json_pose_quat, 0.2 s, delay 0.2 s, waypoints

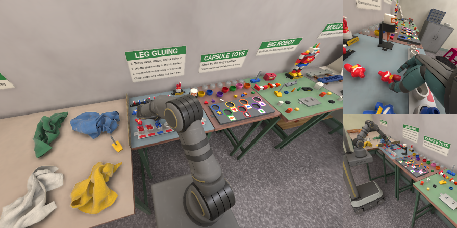R 533 27 836, 50 -14 -85, -27 -96 0, 22, tips 13 16 105, 13 63 105, 5 37 62. Base. Head -15 48. Camera 16 139 1442, 65 -17 -74, -26 -97 0
{"arm": {"position": [0.533, 0.027, 0.836], "rotation": [0.038, 0.954, -0.128, 0.267], "gripper": 0.022, "thumb": [0.013, 0.016, 0.105], "index": [0.013, 0.063, 0.105], "middle": [0.005, 0.037, 0.062]}, "base": [0.000, 0.000, 0.000], "head": [-0.264, 0.839]}

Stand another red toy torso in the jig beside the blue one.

{"arm": {"position": [0.549, 0.023, 0.817], "index": [0.013, 0.062, 0.105]}, "head": [-0.254, 0.829]}
